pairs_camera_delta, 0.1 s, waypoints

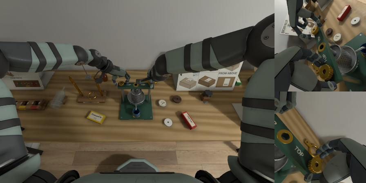R 72 -49 628, 1 59 81, -4 -81 59, 46, tips 12 10 104, 20 69 105, 6 69 105, -8 34 55. L -87 -48 627, 0 58 81, -96 22 -16, 46, tips 13 -10 105, 20 -69 106, 6 -69 105, -8 -34 55. Base. Head 0 54. Camera 694, 0 -58 -81

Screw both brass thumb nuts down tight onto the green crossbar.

R: position x=+0 y=+1 z=+0 rotation rx=+0.0 ry=-0.6 rz=-0.6 grip=-1 thumb thumb_x=-1 thumb_y=+0 thumb_z=+0 index index_x=+0 index_y=+0 index_z=+0 middle middle_x=+0 middle_y=+0 middle_z=+0 ring ring_x=+0 ring_y=+0 ring_z=+0 | L: position x=+0 y=+0 z=+0 rotation rx=+0.0 ry=-0.3 rz=-0.4 grip=+1 thumb thumb_x=+0 thumb_y=+0 thumb_z=+0 index index_x=+0 index_y=+0 index_z=+0 middle middle_x=+0 middle_y=+0 middle_z=+1 ring ring_x=+0 ring_y=+0 ring_z=-1 | base forward=+0 left=+0 turn_left=+0.0 | head pan=+0.1 tilt=-0.2
